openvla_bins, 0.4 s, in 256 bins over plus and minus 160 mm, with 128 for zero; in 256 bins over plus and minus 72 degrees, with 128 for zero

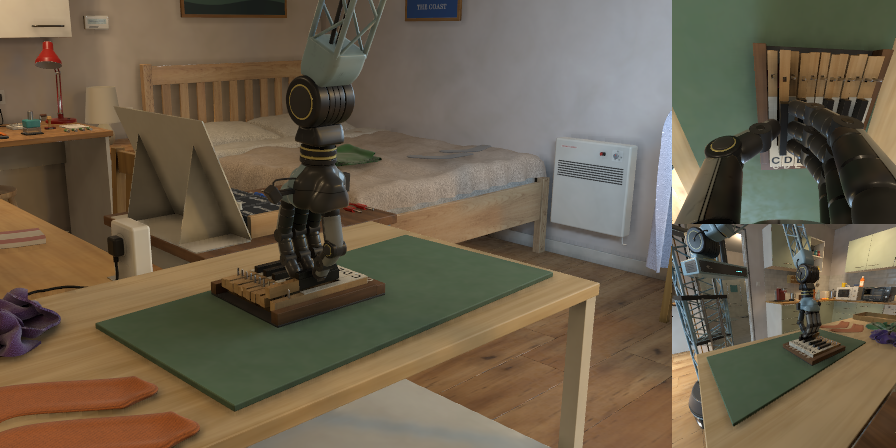R -37 68 1263, -5 95 31, -62 -27 73, 7, tips 0 -16 176, 30 13 179, 0 14 178, -30 14 178. Camera 473, 0 -97 -26

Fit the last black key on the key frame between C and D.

128 132 129 128 128 128 9 128 121 131 128 132 129 128 132 129 128 132 129
